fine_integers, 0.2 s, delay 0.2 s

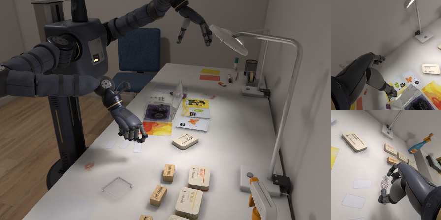R 453 -400 66, -1 0 -100, 96 -28 -1, 27, tips 16 18 107, 17 76 108, 6 45 65, -10 42 58, -22 42 52. L 604 -89 369, 0 0 -100, -100 0 0, 96, tips 15 12 123, 21 -106 124, 4 -106 125, -13 -107 122, -28 -104 102. Camera 770 -1145 599, -23 86 -45, 97 26 1
45307,-39951,6590,-25131,-18777,192,2697,1627,1819,10674,1660,7572,10752,618,4460,6460,-1045,4200,5788,-2160,4160,5224,60437,-8941,36937,22212,-22207,-6,9600,1503,1197,12309,2112,-10566,12424,395,-10619,12530,-1257,-10690,12154,-2816,-10437,10222

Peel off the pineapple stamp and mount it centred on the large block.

46334,-50286,6427,-26170,-17648,-49,1194,1679,2216,10582,1718,7169,10637,620,4468,6462,-1063,4217,5779,-2076,4076,5265,60431,-8954,36938,22217,-22205,-7,9600,1503,1197,12309,2112,-10566,12424,395,-10619,12530,-1257,-10690,12154,-2816,-10437,10222
